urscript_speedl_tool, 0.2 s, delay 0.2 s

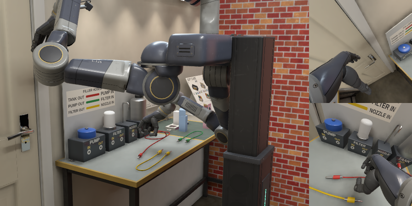R -35 460 1599, -18 93 -31, -81 3 58, 19, tips 17 23 106, 17 70 107, 6 44 74, -10 40 66, -21 40 59. L -348 57 1207, 0 100 0, 84 0 -55, 96, tips 15 12 123, 21 -106 124, 4 -106 125, -13 -107 122, -28 -104 102. Base. Camera 534, 0 18 98, 100 -1 0

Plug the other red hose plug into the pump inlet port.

speedl(in_tool([0.081, -0.031, 0.066, 0.18, -0.04, -0.63]), a=5) # right
rq_move(205) # right
set_thumb([0.000, 0.000, 0.000]) # right
set_index([0.000, 0.000, 0.000]) # right
set_middle([0.000, 0.000, 0.000]) # right
set_ring([0.000, 0.000, 0.000]) # right
set_little([0.000, 0.000, 0.000]) # right
speedl(in_tool([0.000, 0.000, 0.000, 0.00, 0.00, 0.00]), a=5) # left
rq_move(0) # left
set_thumb([0.000, 0.000, 0.000]) # left
set_index([0.000, 0.000, 0.000]) # left
set_middle([0.000, 0.000, 0.000]) # left
set_ring([0.000, 0.000, 0.000]) # left
set_little([0.000, 0.000, 0.000]) # left
set_base([0.000, 0.000, 0.00])
